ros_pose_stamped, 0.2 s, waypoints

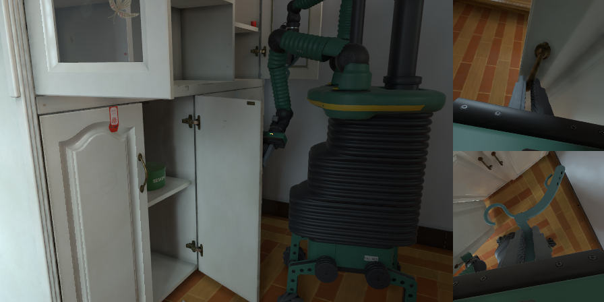R 298 -379 1059, 3 -1 -100, -56 -83 -1, 17. L 372 132 657, 28 67 -68, 92 -39 0, 11. Base. Camera 207 1498 1031, 22 -95 -23, -98 -22 0
right_pose: {position: {x: 0.2976, y: -0.3794, z: 1.0593}, orientation: {x: 0.956, y: -0.293, z: 0.018, w: 0.002}}
right_gripper: {position: 0.0171}
left_pose: {position: {x: 0.3723, y: 0.1323, z: 0.6572}, orientation: {x: -0.764, y: -0.509, z: -0.332, w: 0.220}}
left_gripper: {position: 0.0111}
base: {forward: 0.0000, left: 0.0000, turn_left: 0.000}

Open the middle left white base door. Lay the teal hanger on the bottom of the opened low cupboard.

right_pose: {position: {x: 0.2929, y: -0.3701, z: 1.0607}, orientation: {x: 0.954, y: -0.301, z: -0.001, w: 0.000}}
right_gripper: {position: 0.0003}
left_pose: {position: {x: 0.3459, y: 0.0678, z: 0.6562}, orientation: {x: -0.715, y: -0.580, z: -0.304, w: 0.246}}
left_gripper: {position: 0.0001}
